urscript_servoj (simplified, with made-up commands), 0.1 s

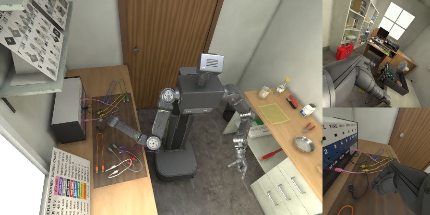R joints 41 12 105 111 -72 -66 80, 6 -629 128, -11 -48 -87, -98 18 3, 0, tips 12 33 104, 15 42 105, 5 37 57, -8 35 51, -18 34 46. L joints -2 47 -21 128 3 -43 125, 501 181 201, 56 -74 -37, -76 -64 11, 61, tips 13 11 103, 13 -88 104, 5 -37 62, -8 -34 56, -18 -32 50. Torso joints 809. Base. Camera 864 -417 1282, -63 14 -76, 13 99 8
right: servoj([0.7237, 0.2019, 1.8253, 1.9341, -1.2590, -1.1437, 1.3978])
right: rq_move(255)
right: set_thumb([0.012, 0.033, 0.104])
right: set_index([0.015, 0.042, 0.105])
right: set_middle([0.005, 0.037, 0.057])
right: set_ring([-0.008, 0.035, 0.051])
right: set_little([-0.018, 0.034, 0.046])
left: servoj([-0.0306, 0.8168, -0.3657, 2.2345, 0.0465, -0.7427, 2.1798])
left: rq_move(63)
left: set_thumb([0.013, 0.011, 0.103])
left: set_index([0.013, -0.088, 0.104])
left: set_middle([0.005, -0.037, 0.062])
left: set_ring([-0.008, -0.034, 0.056])
left: set_little([-0.018, -0.032, 0.050])
set_torso([0.809])
set_base([0.000, 0.000, 0.0000])

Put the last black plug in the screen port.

right: servoj([0.7227, 0.2035, 1.8280, 1.9368, -1.2533, -1.1436, 1.3923])
right: set_thumb([0.013, 0.038, 0.103])
right: set_index([0.016, 0.038, 0.103])
right: set_middle([0.005, 0.037, 0.058])
right: set_little([-0.017, 0.034, 0.047])
left: servoj([-0.0357, 0.8178, -0.3626, 2.2392, 0.0436, -0.7430, 2.1816])
left: rq_move(64)
left: set_thumb([0.013, 0.010, 0.103])
left: set_index([0.013, -0.089, 0.104])
left: set_ring([-0.009, -0.034, 0.055])
set_base([0.013, -0.005, 0.0798])
